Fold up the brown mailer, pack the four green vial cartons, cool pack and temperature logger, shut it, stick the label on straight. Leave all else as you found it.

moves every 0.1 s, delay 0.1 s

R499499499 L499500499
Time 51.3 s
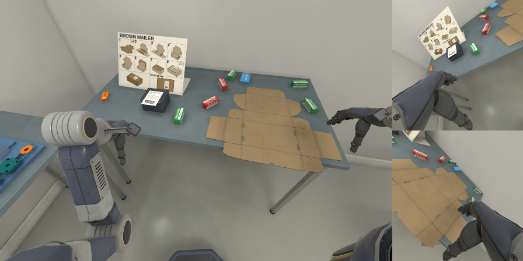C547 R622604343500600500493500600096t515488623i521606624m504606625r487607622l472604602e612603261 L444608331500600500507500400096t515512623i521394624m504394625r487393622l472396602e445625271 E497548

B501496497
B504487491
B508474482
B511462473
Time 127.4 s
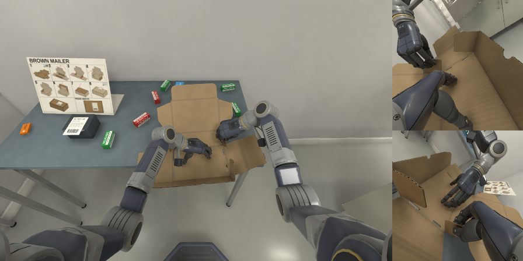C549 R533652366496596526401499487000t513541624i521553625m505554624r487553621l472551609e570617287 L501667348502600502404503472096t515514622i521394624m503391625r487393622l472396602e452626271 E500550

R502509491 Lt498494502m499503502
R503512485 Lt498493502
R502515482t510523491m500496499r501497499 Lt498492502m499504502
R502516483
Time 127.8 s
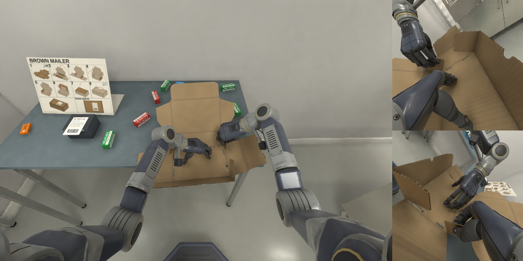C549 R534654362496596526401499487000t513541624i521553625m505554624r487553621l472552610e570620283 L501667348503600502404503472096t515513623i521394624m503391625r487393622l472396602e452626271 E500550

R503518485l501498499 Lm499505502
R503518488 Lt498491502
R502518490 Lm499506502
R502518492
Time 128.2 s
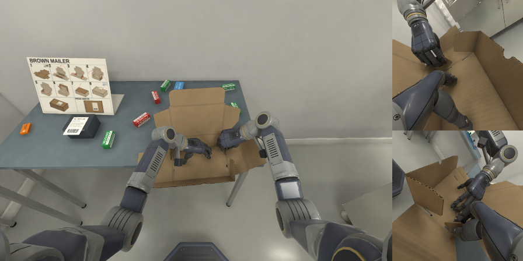C549 R534658357496596526401500486000t515541624i521554625m505554625r488553621l473552609e570622279 L501667348502600502404503472096t515513623i521394624m503391625r487393622l472396602e452626271 E500550

R502517495 Lt498492501m500507502
R503515497 Lt498493501m500508502
R503512498t505521491i499487495m500495498 Lt498494501
Lm500509503
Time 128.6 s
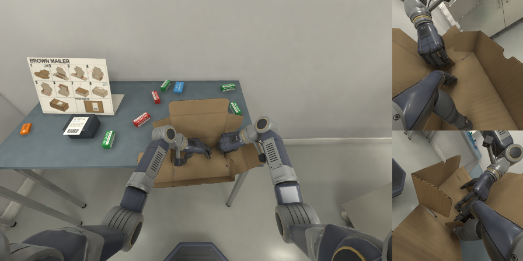C549 R534661356496596526401499487000t517542624i521555626m505554625r488553621l473552609e569623276 L501667348502600502404503471096t515513622i521394624m503390625r487393622l472396602e452626271 E500550

Rt501522490r500498499l500499500 Lm500510503
Lm500511503
hold
Lm500512503
Lm500513503
hold
Lm500514503
hold
Lm500515503
hold
Lm500516502
hold
Lm501516502
Lm501517503
hold
hold
Lm501518503
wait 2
Lm500519503
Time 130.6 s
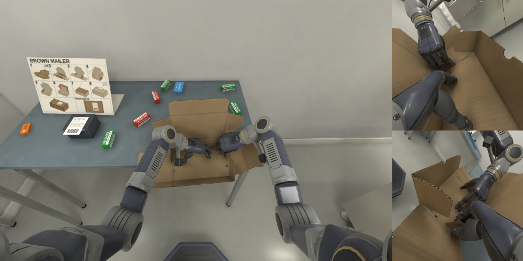C549 R534661356496596526401499487000t515542624i521555626m504554625r487553621l472552610e569624276 L501667348502600502404503471096t515513622i521394624m504392625r487393622l472396602e452626271 E500550

Lm500519502
Lm500520502
hold
hold
Lm501520503
Lm501520503
Lm501521503
hold
hold
Lt497494501
hold
hold
Lm500521502
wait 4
Lm501521502
hold
Lm501522502
L497514497
L497506496
L497495495t497495500
L498486495t499498500m501515501
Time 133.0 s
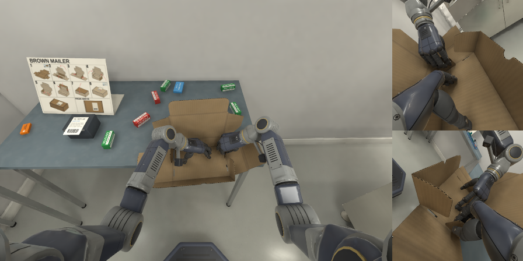C549 R534661355496596526401499487000t515542624i521555626m504554625r487553621l472552610e569624276 L501666347502600502404503472094t513508623i521394624m504404627r487393622l472396602e452626270 E500550

L500477497t502503500m500499500
R502511498498501499500 L500474498499496498500t503504500m499484499
L500475497498490494500m499482498
L498476496498483490500t501502500m500487498
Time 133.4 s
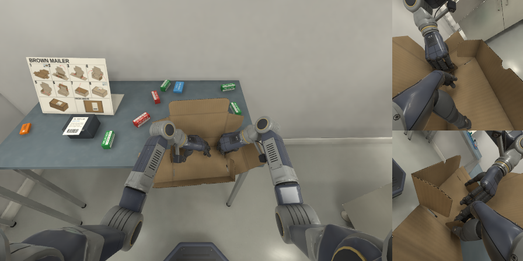C550 R534661355496597526401499487000t515542624i521555626m504554625r487553621l472552610e569624275 L501656346504600500406504467096t515511623i521394624m504403627r487393622l472396602e452627269 E500550

L496476496498477487500m500494499
L493478493498475485500
L491480490498475485500
L488483487497475485500
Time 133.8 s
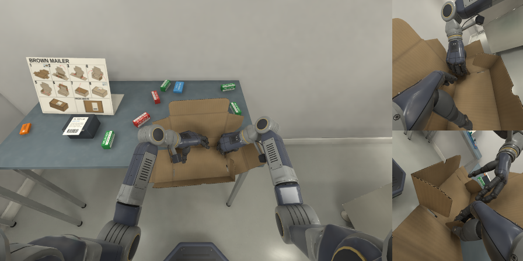C550 R534661355496597526401499487000t515542624i521555626m504554625r487553621l472552610e569624275 L500647343521598502421518441096t515513623i521394624m504394625r487393622l472396602e451630260 E500550

L486486485497475485500
L484490484498475485500
L482492483498475485500
L482494482498475485500
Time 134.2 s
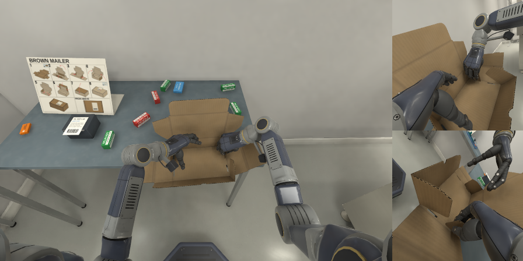C550 R534661355496597526401499487000t515542624i521555626m504554625r487553621l472552610e569624275 L493640337543589513460531414096t515513623i521394624m504394625r487393622l472396602e450632236 E500550

L482496482498475486500
L481499483497475485500
L480501484497475485500
L480507488498475485500
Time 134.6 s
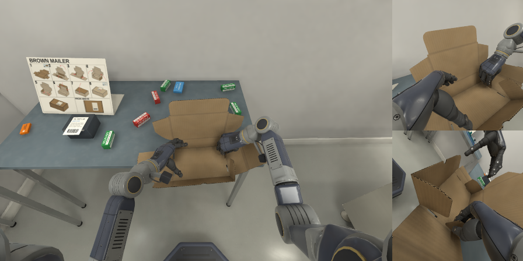C549 R534661355496597526401499487000t515542624i521555626m504554625r487553621l472552610e569624275 L486638330553580527497533406096t515513623i521394624m504394625r487393622l472396602e449628219 E500550

L481511493498476486500
L489510497499485491500
L497504500
hold
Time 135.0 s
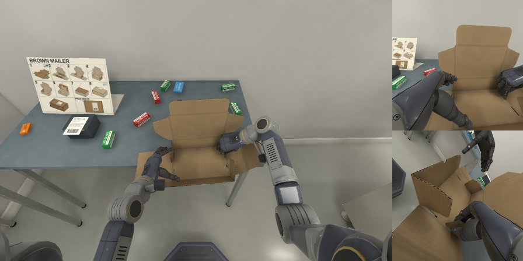C549 R534661355496597526401499487000t515542624i521555626m504554625r487553621l472552610e569624276 L479640327557570543534528410096t515513623i521394624m504394625r487393622l472396602e453622204 E500550

hold
hold
hold
L501501501
L501502502
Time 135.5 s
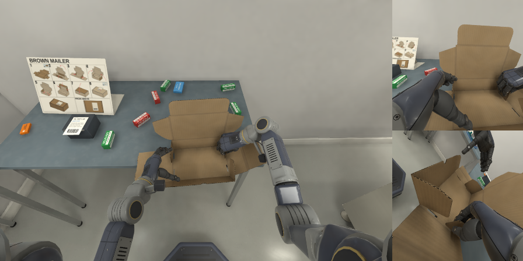C549 R534661355496597526401499487000t515542624i521555626m504554625r487553621l472552610e569624275 L479641327557570543534528410096t515513623i521394624m504394625r487393622l472396602e453622204 E500550

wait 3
Li500499500
Lt500505498i500493497m500496498r500498499
Lt499513493i500486492m500488493r500492495l499496497
Lt500519488i500478486m500483489r500488492l498489492
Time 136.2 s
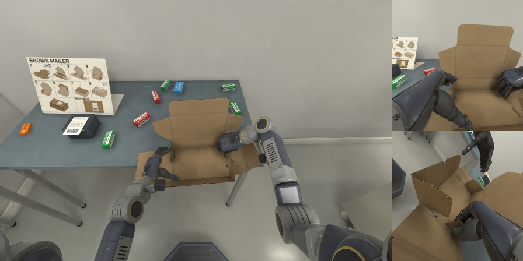C549 R534661355496597526401499487000t515542624i521555626m504554625r487553621l472552610e569624275 L479641327557570543534529410096t515513623i521393624m504393625r487393622l472396602e452622205 E500550

Lt499518487i500483487m500484488r500481486l499485488
Li500488489r500487490l499487488
Lt500505494i500497494m500492493r500492494l500492492
Lt501502497i500497496r500495496l499496495
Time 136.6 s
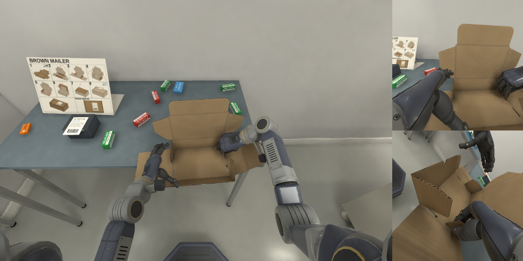C549 R534661355496597526401499487000t515542624i521555626m504554625r487553621l472552610e569624275 L479641327557570543534529410096t514535609i521373611m504374612r487374609l471381590e452622205 E500550

Lm500497498l499496495
L501505499502499500500l499496496
L502514497507499502500r500499499
L502521495511499503500
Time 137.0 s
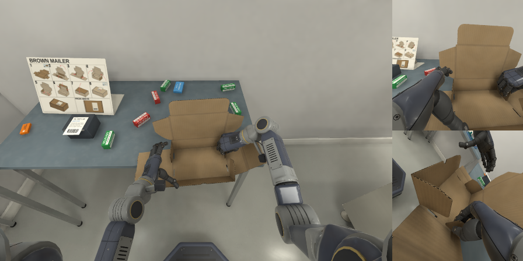C549 R534661355496597526401499487000t515542624i521555626m504554625r487553621l472552610e569624275 L479642327556569546534531411096t515536606i521370607m504369608r487370605l470376585e451621203 E500550

L500522495512499504500
L499516501507499503500
L499508511496500499500
L500502517488501496500
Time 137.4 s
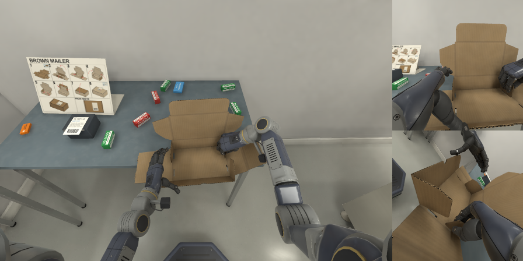C549 R534661355496596526401499487000t515542624i521555626m504554625r487553621l472552610e569624276 L479650327553566554533543416096t515537606i521370607m504369608r487369605l469375583e446621203 E500550

L500501519486501496500
L499503519487501497500
L499504518488500497500
L499505517489500497500
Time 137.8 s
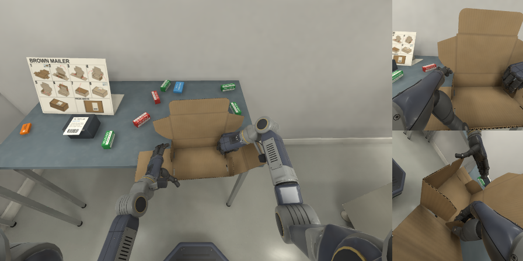C549 R534661355496596526401499487000t515542624i521555626m504554625r487553621l472552610e569624276 L478650334558571539534523409096t516537606i521370607m504369608r487369604l469375583e452627214 E500550

L499506517490500497500
L500506515492500498500t498499500
L501506509494501499500
L504506504496504500500t497499501
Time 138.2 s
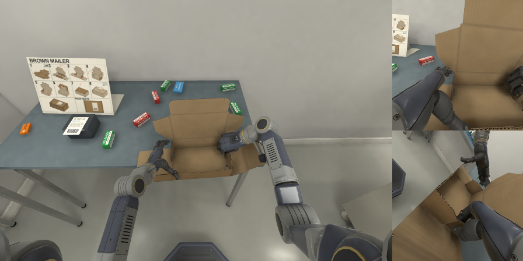C549 R534661355496597526401499487000t515542624i521555626m504554625r487553621l472552609e569624275 L478652340561573529534509406096t517537606i521370607m504369608r487369604l469375583e452630223 E500550

L507505502498508500500
L507505502499509500500
L505506502498506500500t497499501
L503508501497502500500t496499501
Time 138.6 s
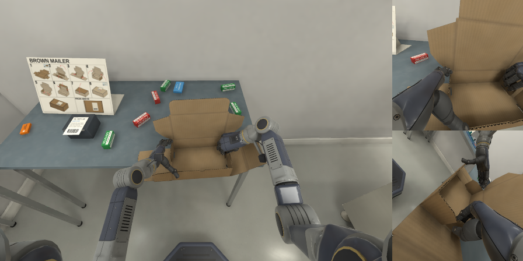C549 R534661355496597526401499487000t515542624i521555626m504554625r487553621l472552609e569624275 L479653341565574518524503403096t517537606i521370607m503369608r487369604l469375583e451631230 E500550

L503508500496500500500
L503508500497500500500m501502501
Lt495499500i499500500
Lt495499500i498500500
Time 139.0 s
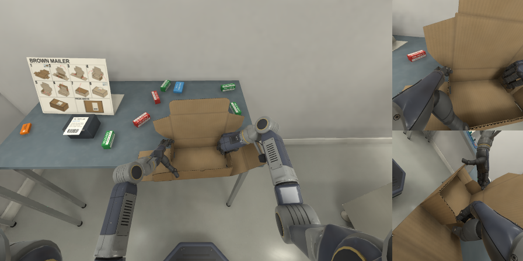C549 R534661356496596526401499487000t515542624i521555626m504554625r487553621l472552609e569624276 L479654341565574514523498403096t516537606i523370607m503368607r487369604l469375583e451631232 E500550

hold
Lt494499500i497500500m501503501
R501509498t501512495i499493497m500497499r500499500 Lm502503502
R501505498t500501500i500499500m500499500r500499500l500499500 Li496500500m502504502
R501502498t500499500i500501500m500501500r500501500l500502500
Rt500498500i500503500m500503500r500503500l500502500
R501492497t500500499i500501500m500501500r500501500 Li495500499
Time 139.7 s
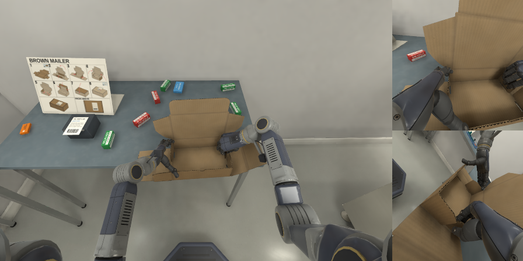C550 R534661355496597525401500487000t515540624i521556626m504555625r487554621l472552610e569623275 L479653341565575514524498403096t515537606i523370607m503369607r487369604l469375583e451631231 E500550

R501471494t501499500i500501500m500502500r500502500l500502500e506498501 L502507498
R506455491499502502500t500493500i500506500m500507500r500507500l499509500 Lt495498501m502505503
R516452489498506507500t500484500i500514499m500516500r500514500l500516500 Li494501500
R526456490497510510500t500477500i500519499m500521500r500517501l500522500 Lt495498501
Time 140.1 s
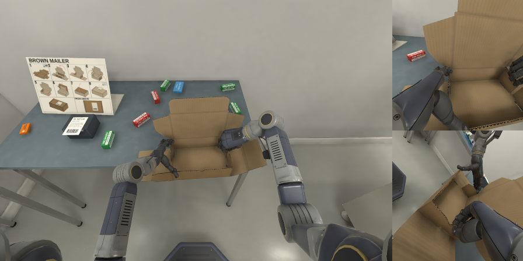C550 R536650352496597524401499489006t515538624i521559626m504559625r487557621l472556610e571623275 L479653340565575514523498403096t515537606i523370606m503368607r487369604l469375583e451631231 E500550

R534463491496511511500t500478500i500520499m500520500r500519501l500519500 Lm503506503
R540475494496510511500i500513500m500512500r500515500l500516499 Li493501500m503506504
R547493498496510511500t500493500l501509499 Lm503507504
R551507500496511512500
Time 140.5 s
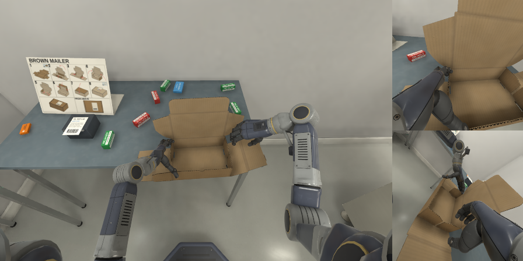C550 R552634349482596520402481506056t515512624i521582625m504583625r487581622l472583609e576622274 L479653341565575514524498403096t515537606i523370606m503368607r487369604l469375583e451631231 E500550

R552514501496511512500 Li492502500m503507504
R551517502496510511500r500501500 Lt496498502
R550519502497510510500 Lm504508505
R540526501497511510500 Li492501501
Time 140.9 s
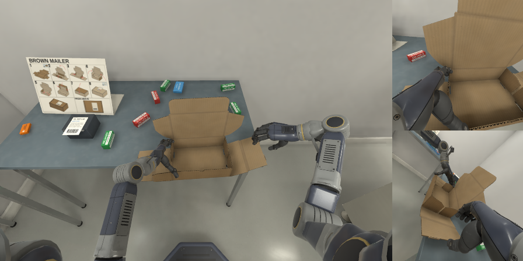C550 R571639350470593518408466521058t515510624i521583625m504583625r487584621l473586609e580621274 L479653341565575514524498403096t515537606i522370606m503368607r487369604l469375583e450631231 E500550

R520539500497511510500
R504538499497508508500 Lt495498501m504508504
R499521499498504504500 Li491501500m504509504
Lm505509504
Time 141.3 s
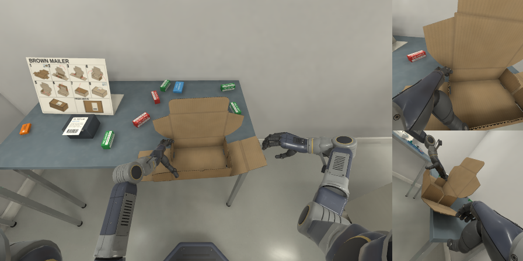C550 R581653350458589519419454536058t515510624i521583625m504583625r487584621l473586609e582620273 L479653341565575515524498403096t515536606i522370607m503368608r487369604l469375583e450631231 E500550

R499500500
Li491501499m505509504
R501504500
R505512500 Li490501499
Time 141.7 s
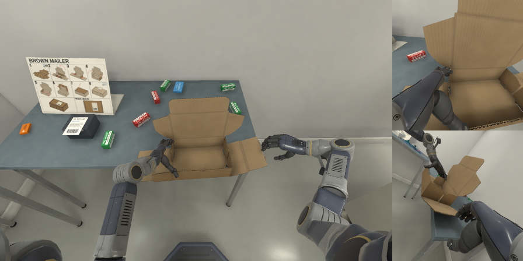C550 R582654350458589519420454537058t515510624i521583625m504583625r487584621l473586609e582620273 L479653341565575515524499403096t515536606i522371608m503369608r487369604l469375583e450631231 E500550

R504511499 Lm506509504
R495497499
R487485499 Li490500499m506509504
R484480499
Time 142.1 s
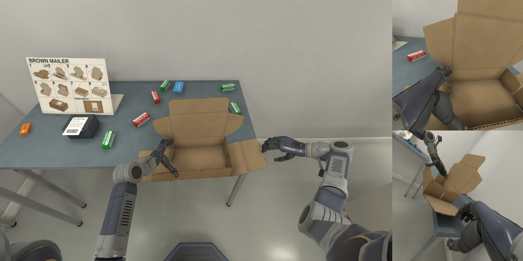C550 R581656350458589519419454537058t515510624i521583625m504583625r487584621l473586609e581621272 L479653341565575515524499403096t515536606i522371607m503369608r487369604l469375583e450631231 E500550

R482480498500501500500
R476481497500503500500 Li489500498m507510504
R467480496
R460476497500499500500
